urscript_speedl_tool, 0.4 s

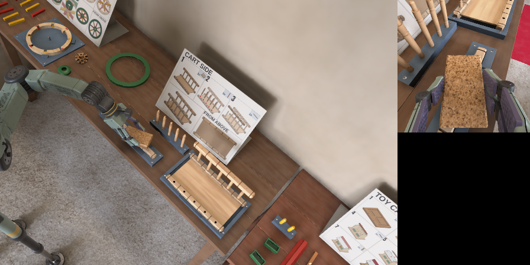R -55 1153 656, 65 73 -22, -32 0 -95, 61. Base. Camera 1213, 15 85 51, 99 -17 0

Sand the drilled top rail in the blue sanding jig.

speedl(in_tool([0.157, 0.097, 0.147, 0.00, 0.00, 0.00]), a=5)
rq_move(145)
set_base([0.000, 0.000, 0.000])
